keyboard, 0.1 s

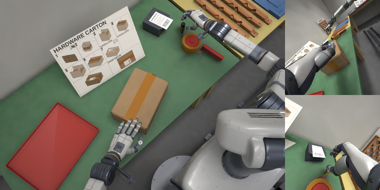R 223 1081 844, -41 85 33, -40 -49 77, 36, tips 16 23 124, 24 74 125, 6 74 125, -10 40 66, -21 39 59. L -59 1085 225, 16 93 33, -40 36 -84, 34, tips 55 -92 66, 26 -137 105, 5 -145 109, -17 -133 108, -41 -114 95. Base. Camera 2030, 0 93 38, 100 0 0

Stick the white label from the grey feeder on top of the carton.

R> a6 f3 w4 i2 q3 z8 L> x1
